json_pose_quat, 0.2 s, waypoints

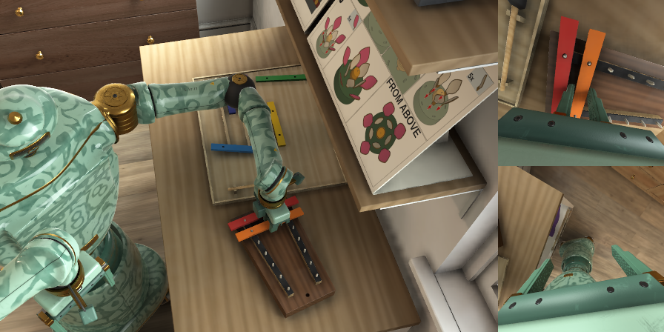R 417 -141 290, 0 0 -100, 0 -100 0, 110. L 525 324 62, 0 0 -100, 89 -46 0, 26. Base. Camera 867 -208 1206, -35 46 -82, 79 61 0
{"right": {"position": [0.417, -0.141, 0.290], "rotation": [0.000, 1.000, 0.000, -0.001], "gripper": 0.110}, "left": {"position": [0.525, 0.324, 0.062], "rotation": [0.000, 0.855, 0.518, 0.000], "gripper": 0.026}, "base": [0.000, 0.000, 0.000]}

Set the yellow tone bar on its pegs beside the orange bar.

{"left": {"position": [0.525, 0.324, 0.078]}}
